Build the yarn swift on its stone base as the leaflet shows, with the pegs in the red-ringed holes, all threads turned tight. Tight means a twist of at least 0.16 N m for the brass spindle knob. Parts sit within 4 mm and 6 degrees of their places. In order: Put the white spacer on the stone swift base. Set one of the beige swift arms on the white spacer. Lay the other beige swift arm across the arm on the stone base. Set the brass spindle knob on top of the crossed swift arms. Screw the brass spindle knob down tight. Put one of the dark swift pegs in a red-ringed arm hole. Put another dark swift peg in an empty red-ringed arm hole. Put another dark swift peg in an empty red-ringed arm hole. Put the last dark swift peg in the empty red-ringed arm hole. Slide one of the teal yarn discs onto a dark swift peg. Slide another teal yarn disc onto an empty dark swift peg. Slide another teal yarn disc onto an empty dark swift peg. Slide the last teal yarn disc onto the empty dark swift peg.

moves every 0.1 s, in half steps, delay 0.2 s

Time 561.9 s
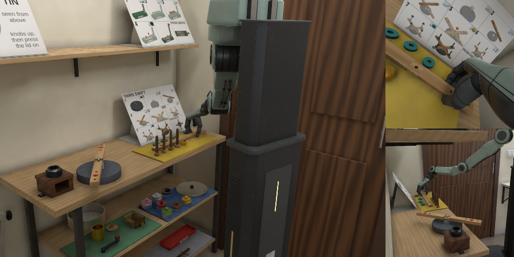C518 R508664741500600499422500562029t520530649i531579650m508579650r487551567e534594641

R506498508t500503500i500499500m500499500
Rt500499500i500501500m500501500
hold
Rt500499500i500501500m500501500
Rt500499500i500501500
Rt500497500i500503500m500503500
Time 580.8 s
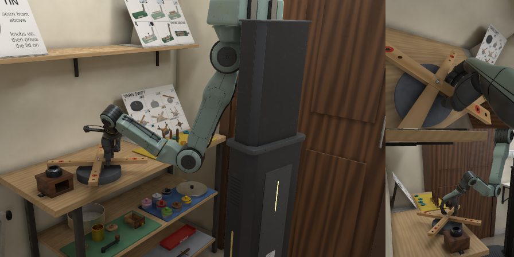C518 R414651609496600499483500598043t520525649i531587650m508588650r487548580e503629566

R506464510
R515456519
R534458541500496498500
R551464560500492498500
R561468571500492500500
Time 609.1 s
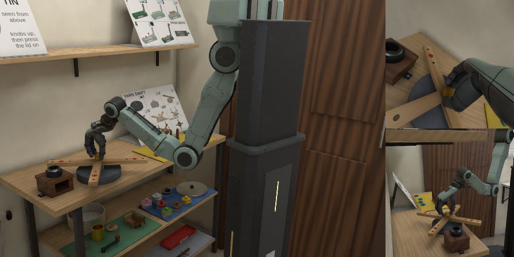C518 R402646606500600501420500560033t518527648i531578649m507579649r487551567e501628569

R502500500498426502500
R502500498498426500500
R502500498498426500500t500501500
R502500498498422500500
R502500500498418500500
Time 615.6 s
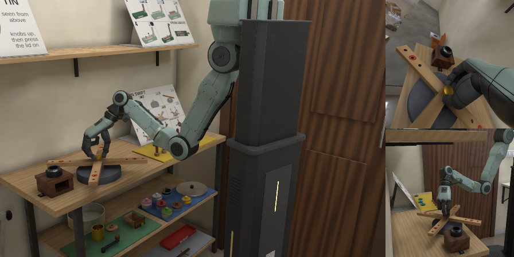C518 R403646606501600500405501469023t518532648i530574649m508575648r487549575e496624583

R494500500502576500500r500501497
R494500500502576500500
R496500500502574502500t504521495i499494498m500495498r500501497
R496500502502574502500t505520495r500501497
R496500502500576500500
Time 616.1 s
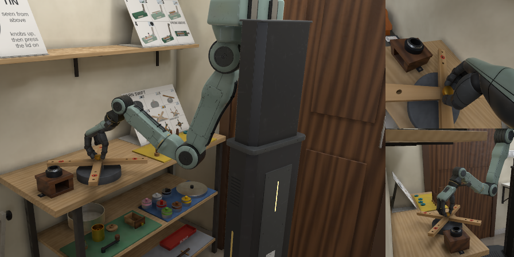C518 R403646606501600500406501534023t518531649i530573649m507574649r487550571e503629572

R496500502500578500500t504519495m500495498r500501498
R496500502502580498500
R496500502502582498500
R496500502502578500500
R498498502500566500500
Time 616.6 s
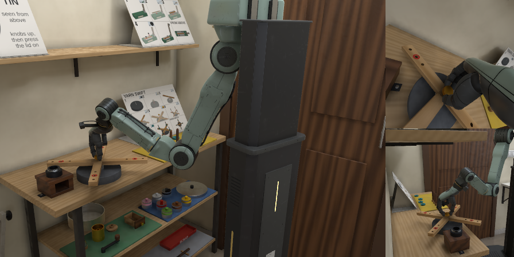C518 R403646607500600500461500592023t518532649i530573649m507575649r487552567e496627567

R498498502500548498500
R496498502502524498500
hold
Rt506519495
hold
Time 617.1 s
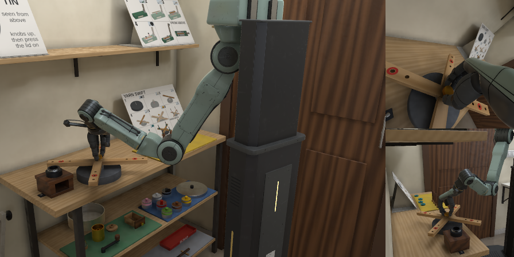C518 R403646607500600500504500600023t517532649i530573649m507575649r487552567e485622566

Rt503510498i499496499m500497499
R496500502500498500500t500501500i500499500m500499500
R496500502498496500500t499500500i500501500m500501500
R498500502498494500500t500500499
R498500500500488500500t500500499i500502500m500501500
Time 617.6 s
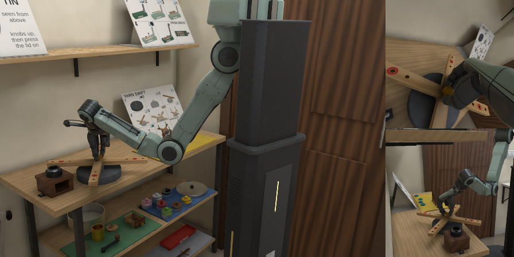C518 R403646607500600500503500600025t517530649i530574650m507575649r487552567e485622566

R500500500502478500500t501500500m500502500
R500500500500460500500t501497500i500504500m500505500
R500500498498436500500t501497500
R500500498500422502500t500497500
R500500498500422502500t501501500i500504500r500498505
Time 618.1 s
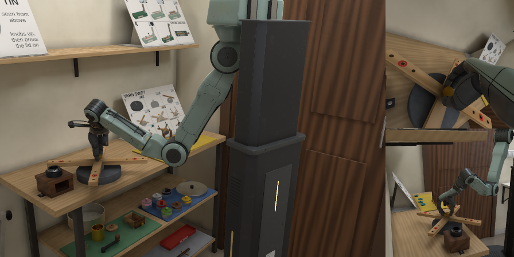C518 R402646607501600500483500599030t518528649i530576650m507578649r487552567e489624567

R500500498500424500500t501502500m501501500r500498506
R500500498500424500500t501503500i500503500r500499508
R500500498498426502500t501502500r500499507
R502500498498428502500
R502500500498428502500t500502500
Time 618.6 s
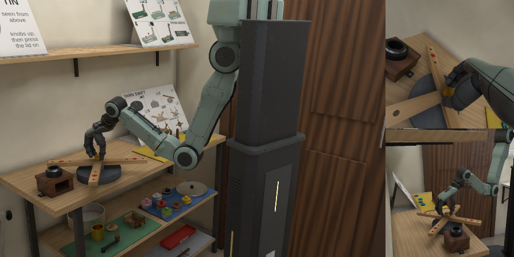C518 R402646606501600501421500561035t519527648i530582649m508582649r487550573e501628570

R502500500498426500500
R502500498498426500500t500502500
R500500498498424500500m500501501
R500500500498420500500
R502500502498418500500t499502500
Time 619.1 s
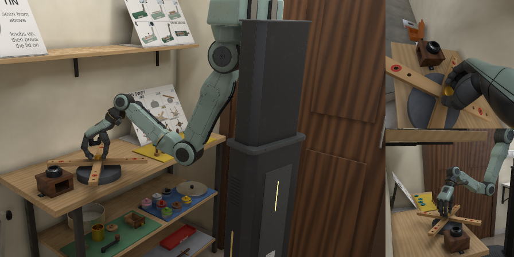C518 R403646605500600501401500488035t520528649i530582649m508582649r487549578e501627577

R502500502498416500500m500499500r500500502
R502498500498428500500t499501500i500497501m500495500
R502498500498446500500m500495500
R500500500500470498500i500496500m500495500
R500498500500492498500t499503499i500498499m500499499
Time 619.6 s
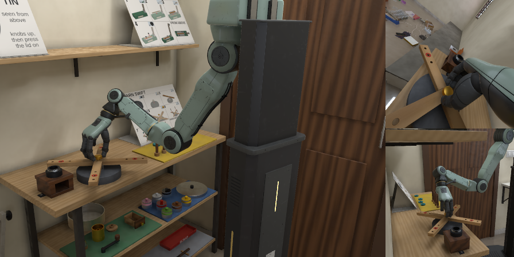C518 R403646605499600500430500429035t520528649i530582650m508582650r487549580e489620588

R500498500500516500500t500509498i500496499m500498499r500500499
R498500500500536500500t500517496i500494498m499495497r500500496
R498500498500558500500t501523494i499491498m499491497
R496498498500578500500t502522494i499493498r500500496
R496498496500584500500t503522494i499493498r500500497
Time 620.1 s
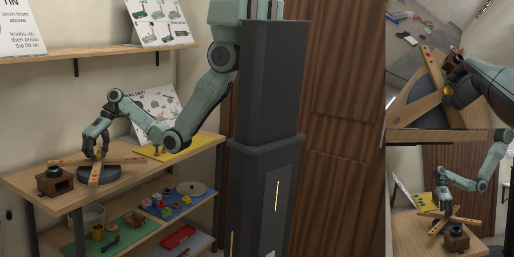C518 R403646606500600500426500433025t519531648i530575649m508575648r487549577e489619588

R496500498500582502500r500500497
R494500498500580502500r500500497
R494498498500578502500r500501497
R494498498502576500500
R494500500502574500500t504522494r500501497
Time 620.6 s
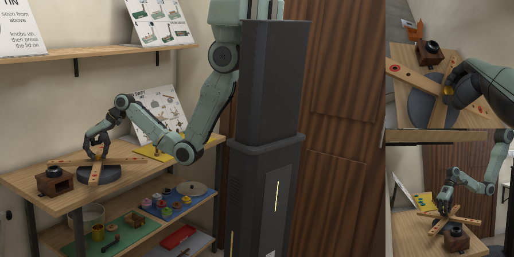C518 R403646606500600499400500505023t518532648i530574649m507574648r487549572e501627577

R494498500502574502500
R494498500502576500500
R494500502500576500500t505522494r500501498
R496498502500576500500
R496498502502580500500
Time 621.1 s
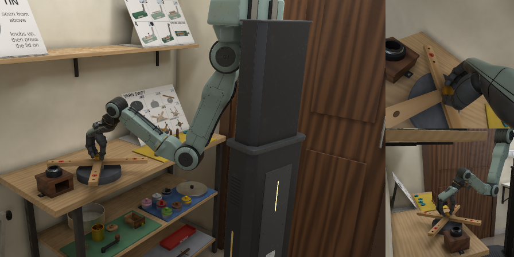C518 R403646607500600499428501570023t518532648i530574649m507574649r487550569e502629569

R496500502502584500500
R496498502502576500500
R496498502502560498500
R496498502500536498500
R496498502500514500500
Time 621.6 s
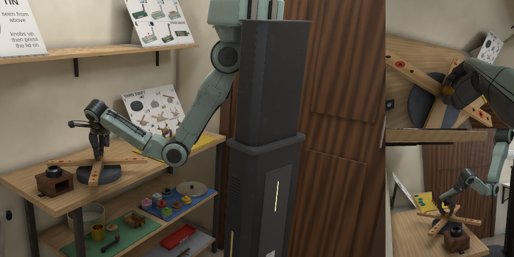C518 R403646607499600500493500600023t518532648i530574649m507575649r487551567e489624566

hold
hold
R496498502500498500500t503513497i499496499m500496498
Rt501502500i500499500m500499500
R496498502500496500500t500499500i500501500m500501500
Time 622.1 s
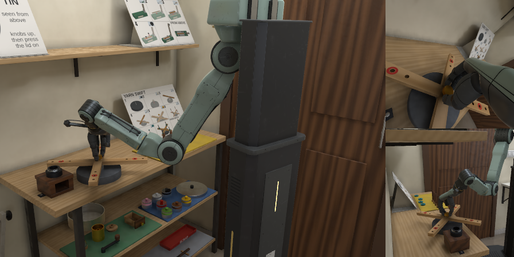C518 R403646607500600500503500600023t518532648i530574649m507575649r487551567e485622566

R496500502500492500500
R498500500500482500500t500500499i500501500m500501500
R498500500500468500500i500502500m500501500
R498500500500446500500t501498500i500504500m500503500
R500500498500426500500i500503500m500503500
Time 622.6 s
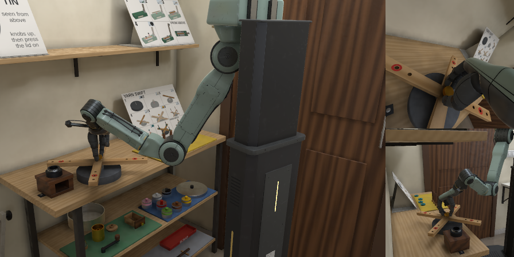C518 R403646607500600500492500600028t517529648i530575649m507577649r487551567e487623566

R502500498500420500500
R500500498498422502500
R500500498498424502500t500501500i500502500m500502500r500499504
R500500498500426502500
R502500498500428502500
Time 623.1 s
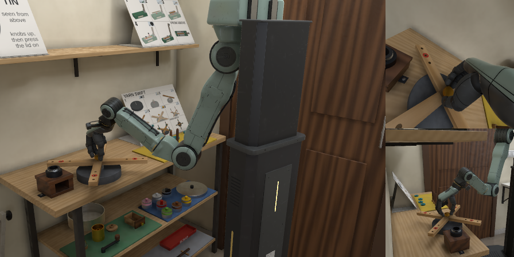C518 R402646607501600500435500576033t518527648i530578649m507580649r487551567e499628568

R502500498498428500500
R502500498498426500500
R500500500498426500500
R502500500498426500500
R502500498498422500500
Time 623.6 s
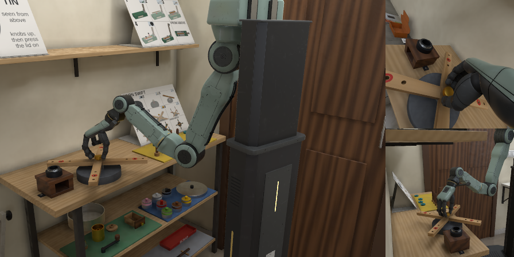C518 R402646606500600501400500508034t519528648i530580649m507581649r487550571e502628574

R502500498498418500500
R502500500498416500500t499502500
R502500502498422498500t500501500i500500501m501499501r500498509
R502498502498438498500i500498501m501497501
R502498500498460500500m501496501
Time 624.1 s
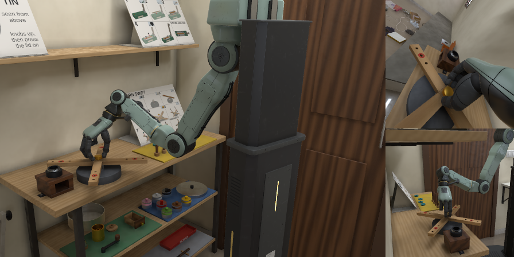C518 R403646605499600501423500437034t519527649i530580649m507581649r487550572e493622585

Ri500496500m500495500
R500498498500508498500t501504500i500499500m500499500r500501500
R498498500500530498500t501511498i500497499m500498498r500501497
R498502500500550500500t502518496i499495498m499495497r500500496
R498502498500570500500t502522494i499492497m499492496r500500496
